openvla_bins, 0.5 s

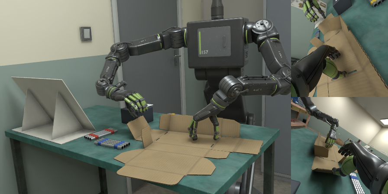R -24 65 1248, 54 83 -13, 54 -45 -71, 59, tips 16 10 124, 21 84 125, 4 84 125, -12 85 122, -28 87 109. L 233 153 1132, 9 98 17, 91 -1 -41, 61, tips 15 -9 125, 20 -87 125, 4 -83 125, -12 -85 121, -27 -84 111. Base. Camera 399, -6 -98 -19

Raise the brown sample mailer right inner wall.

128 128 128 128 128 128 135 126 124 129 128 128 128 128 128 128 128 128 128 128 128 128 128 129 128 128 128 128 161 128 128 128 129 131 128 128 128 128 128 128 128 128 128 128 128 128 128
